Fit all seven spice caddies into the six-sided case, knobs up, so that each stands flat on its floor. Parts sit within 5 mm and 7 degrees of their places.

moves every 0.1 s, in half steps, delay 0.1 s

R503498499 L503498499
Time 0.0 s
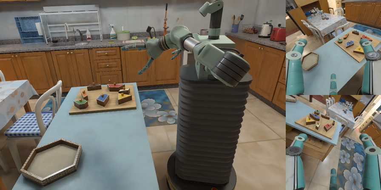C526 R557594649410540484486509599142t500418647i571541647m429541647e642632650 L494558476416542536527473593142t500582647i571459647m429459647e576550395

B501500497
B503501489
B506502477
B510503464
B513504453
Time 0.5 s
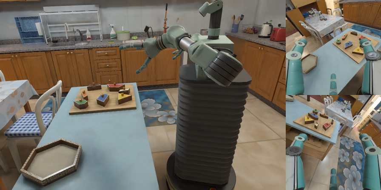C526 R561593651409540488490509599142t500418647i571541647m429541647e644632649 L491558481418541540531473591142t500582647i571459647m429459647e570550396

B516505444
B518506436
B521506429
B522506424
B523506420
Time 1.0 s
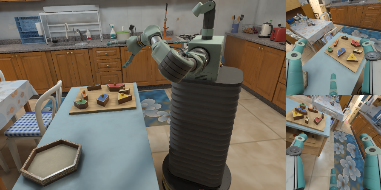C526 R578593659409540508513509599142t500418647i571541647m429541647e658632639 L472558508429542557550473582142t500582647i571459647m429459647e534550407

B523506418
B523506418
B522506421
B521506425
B520506431
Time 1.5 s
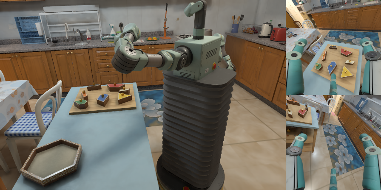C526 R603594663415540534541509591142t500418647i571541647m429541647e674632620 L458558550448542575572473564142t500582647i571459647m429459647e488550435

B518505438
B515504446
B512504456
B509503468
B506502480
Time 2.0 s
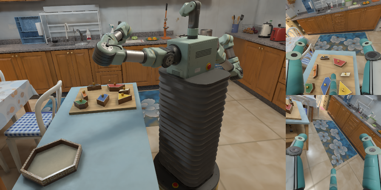C526 R620594662423540550558509581142t500418647i571541647m429541647e682632605 L455558580464542583583473549142t500582647i571459647m429459647e460550463

B502501491
R503498499
hold
hold
hold
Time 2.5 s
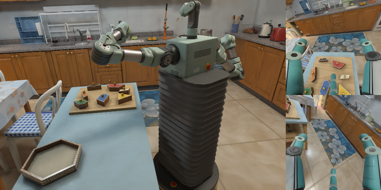C526 R623594661425540552560509580142t500418647i571541647m429541647e683632601 L456558583466542585584473547142t500582647i571459647m429459647e456550468

hold
hold
hold
hold
hold
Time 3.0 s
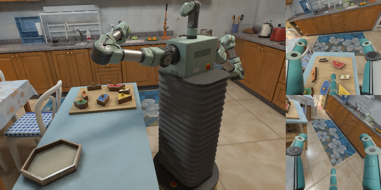C526 R623594661425540552560509580142t500418647i571541647m429541647e683632602 L456558583466542584584473547142t500582647i571459647m429459647e456550468

L497498497501498498500
L489500495502494492500
L481500494504488486500e500504496
L472502489505482478500e502502495
L463504485508476473500e503504493
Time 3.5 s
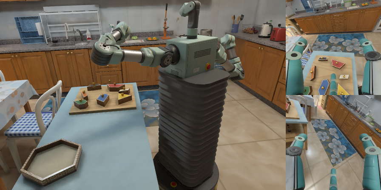C526 R623594661425540552560509580142t500418647i571541647m429541647e683632602 L453558582464543583580467551142t500582647i571459647m429459647e456551468

L453506483511472466500e503510493
L446508480514466460500e502516492
L438512476514460454500e502514492
L432518471517456448500e503516493
L426522469519452445500e502520492
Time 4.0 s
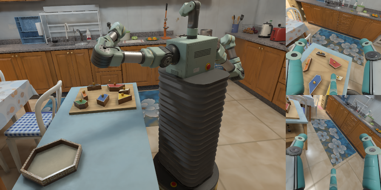C526 R623594661425540552560509580142t500418647i571541647m429541647e683632602 L442560579459546579556445562142t500582647i571459647m429459647e457553466

L424526465521446439500e501518494
L423532462523442436500e498524495
L422538460526438433500e499522497
L422544458526436433500e496528498
L422550458527432431500e496524500
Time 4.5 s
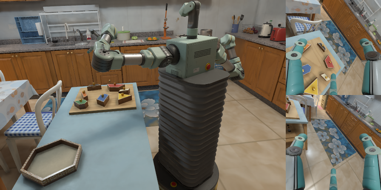C526 R623594661425540552560509580142t500418647i571541647m429541647e683632602 L426567572452555569498421561142t500582647i571459647m429459647e457558465

L425556457528430429500e492524507
L430560457528428429500e490526507
L434564457527426431500e489528510
L439564459526424433500e485526513
L443566461525422435500e486522516
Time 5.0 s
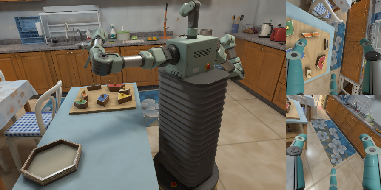C526 R623594661425540552560509580142t500418647i571541647m429541647e683632602 L410580563452567556434430528142t500582647i571459647m429459647e456563465

L449564462522422437500e487520518
L454564461520422441500
L459560464519422445500
L463558466517422448500
L467554465515424452500
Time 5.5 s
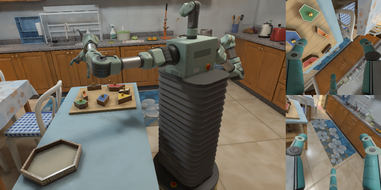C526 R623594661425540552560509580142t500418647i571541647m429541647e683632602 L400595555457580542410466473142t500582647i571459647m429459647e453567469

L472548465513426457500e488510521
L476544467511430461500e487508518
L477538468509434467500e487508518
Re501500498 L479532469507438470500e492494514
L483528470506442477500e492492512
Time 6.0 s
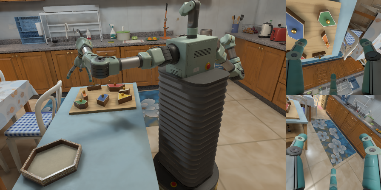C526 R623593661425540552560509580142t500418647i571541647m429541647e683632601 L394605548464589529430495428142t500582647i571459647m429459647e451569472

Re504500502 L485522471505444478500e495486511
L485520469505442478500
L485518469505446480500
L488514473503456484500
L493508481501470489500
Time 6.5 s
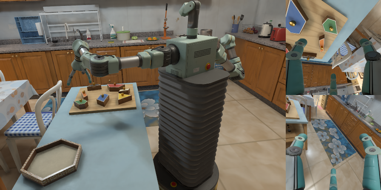C526 R623594661425540552560509580142t500418647i571541647m429541647e683632601 L391610542468593520460506409142t500582647i571459647m429459647e450568474

L497504488501480494500
L501500494
hold
hold
hold
hold
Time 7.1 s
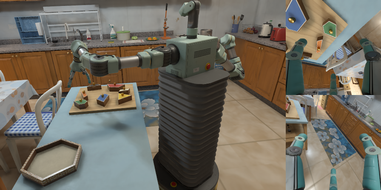C526 R623594661425540552560509580142t500418647i571541647m429541647e683632601 L390611540470594517471508405142t500582647i571459647m429459647e449568475

hold
L503496499
L503494497
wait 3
L504500502496500498500t500498500i498501500m502501500
L503504503495498498500t500490500i491505500m509505500
L502512505490498498500t500488500i490506500m510506500
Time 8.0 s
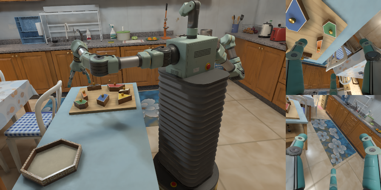C526 R623593661425540552560509580142t500418647i571541647m429541647e683632601 L390611540470594516471507405142t500581647i570460647m430460647e449568475

L503520503486498496500t500489500i490506500m510506500
L504528502483498494500t500493500i491505500m509505500
L504534502478498495500t500494500i490506500m510506500
L501540503473496492500t500495500i490506500m510506500
L501544503468496492500t500494500i490505500m510505500
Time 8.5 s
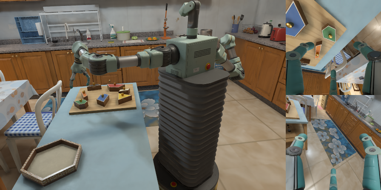C526 R623594661425540552560509580142t500418647i571541647m429541647e683632601 L390617541474596505472497404110t500565647i553469647m447469647e447568480

L500548504465494491500t500493500i490506500m510506500
L503552503463494490500t500492500i490506500m510506500
L503550503463494490500t500492500i490506500m510506500
L501548503463496490500t500492500i490506500m510506500
L501544503467496490500t500491500i490506500m510506500
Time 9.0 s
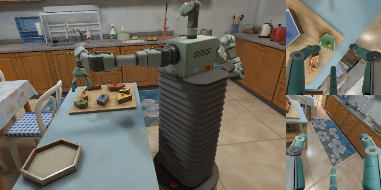C526 R623594661425540552560509580142t500418647i571541647m429541647e683632601 L390628541481596479475475407080t500554647i539478647m461478647e442569494

L502542501471496491500t500492500i489506500m511506500
L502536501477496494500t500489500i489506500m511506500
L502530501480498495500t500488500i489506500m511506500
L502520501486498498500t500488500i495503500m505503500
L503514499490500498500t500487500i495503500m505503500
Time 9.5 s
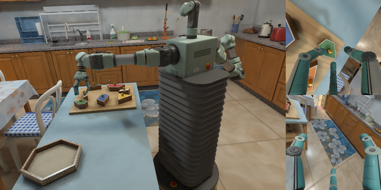C526 R623594661425540552560509580142t500418647i571541647m429541647e683632601 L390636541487591461475459412046t500538647i524486647m476486647e440571507

L503508499t500487500
L501504498t500494498i490506496m510506496
Lt500497499i499501499m501501499
Lt500498500
L503498499
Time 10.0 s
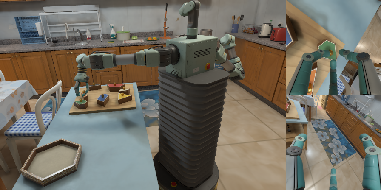C526 R623594661425540552560509580142t500418647i571541647m429541647e683632601 L390638541488590458475456414029t500525646i518490646m482490646e439572510

Li502499501m498499501
Lt500499500
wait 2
L501506498
L500516496
L498532495
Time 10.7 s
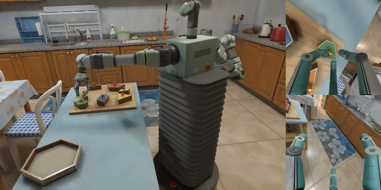C526 R623594661425540552560509580142t500418647i571541647m429541647e683632601 L390638541488590458475456414031t500524647i520488646m480488646e439572510

L499540493t500496500i497502500m503502500
L500540496t500488500i490506500m510506500
L500534496t500488500i490506500m510506500
L501520498t500497499i496502499m504502499
Lt500494496i491505495m508504495
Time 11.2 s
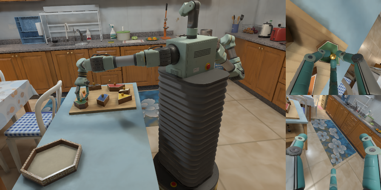C526 R623594661425540552560509580142t500418647i571541647m429541647e683632601 L390646540488590458475456414016t500515647i515492647m486492647e439576511

Lt500489493i484507490m514507491
Lt500485492i481509489m518508489
Lt500486493
hold
L503492499m517507491
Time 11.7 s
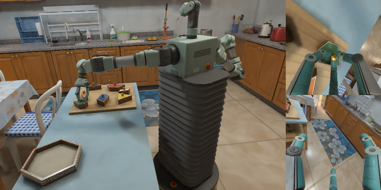C526 R623594661425540552560509580142t500418647i571541647m429541647e683632601 L390647540488590458475456414013t500514646i514494646m487494645e439577511

L503482499
L503460499
L501438498
L503420499
L503414499
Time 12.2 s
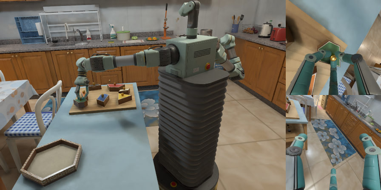C526 R622593661425540552560509580142t500418647i571541647m429541647e683632601 L390641540488590458475457414013t500513645i514493646m487493646e439573510

L503424499
L503442499
L501464498
L501478498
hold
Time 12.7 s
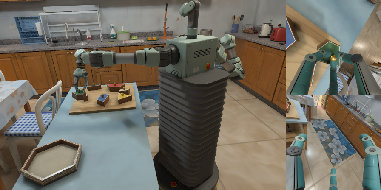C526 R623594661425540552560509580142t500418647i571541647m429541647e683632601 L390629540488590458475457414013t500513645i514493646m487493646e439568509

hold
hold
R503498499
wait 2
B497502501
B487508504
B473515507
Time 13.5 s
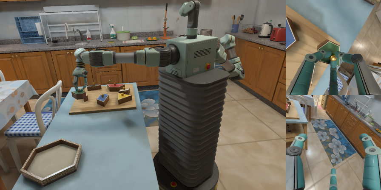C526 R622594661425540552560509580142t500418647i571541647m429541647e683632601 L389628540488590458475456414013t500513645i514493646m487493646e439567508

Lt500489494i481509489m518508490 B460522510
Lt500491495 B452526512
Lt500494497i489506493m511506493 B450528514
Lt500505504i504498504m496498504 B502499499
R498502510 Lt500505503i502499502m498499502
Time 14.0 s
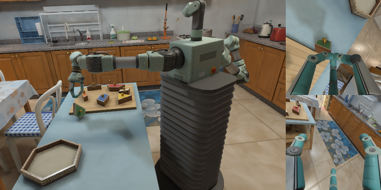C526 R622593635422539549556508582142t500418647i571541647m429541647e683632581 L394627504489590458479457412000t500507642i506497642m494497642e443567479

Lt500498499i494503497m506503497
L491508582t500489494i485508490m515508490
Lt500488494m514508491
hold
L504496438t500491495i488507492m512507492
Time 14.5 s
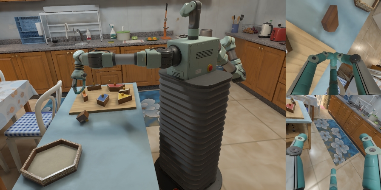C526 R621597655424541549558511581142t500418647i571541647m429541647e683632589 L391628529489589455476454415000t500508643i506497643m494497643e442567492

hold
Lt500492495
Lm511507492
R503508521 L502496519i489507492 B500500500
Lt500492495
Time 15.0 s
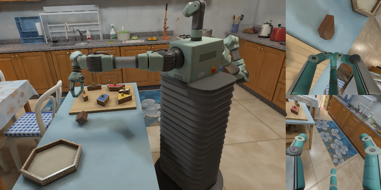C526 R622593645423540550558509581142t500418647i571541647m429541647e684632587 L392628517489590458477457413000t500508644i506497643m494497643e443567489

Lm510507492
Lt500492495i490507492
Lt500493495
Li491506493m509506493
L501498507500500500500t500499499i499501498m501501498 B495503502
